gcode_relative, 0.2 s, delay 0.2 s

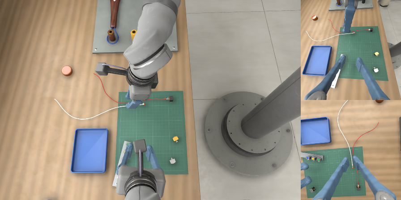R 648 -80 49, 24 -5 -97, -21 -98 0, 14. L 667 75 57, -8 -60 -80, -91 37 -18, 37. Camera 648 193 696, -8 -37 -93, -96 29 -3

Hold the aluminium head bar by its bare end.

T2 G91 G1 X5.4 Y-2.1 Z0.5 A2.6 B-4.9 C-6.1 S36.8
